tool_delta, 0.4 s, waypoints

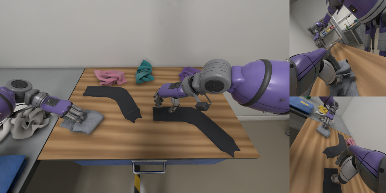R 83 389 270, -1 100 1, -87 -1 49, 35, tips 15 22 125, 21 71 125, 4 71 125, -13 72 121. L -306 462 247, 33 94 -6, -93 33 16, 18, tips 15 -33 123, 21 -66 125, 4 -67 124, -13 -64 121. Base. Head 0 50. Camera 1303, 0 77 64, 100 0 0

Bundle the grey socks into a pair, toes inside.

R500500500500500500501t500500500m500500500r500500500 L499485459483502510512t500509501i500497501m500497501r500494500 B500500500 E500499
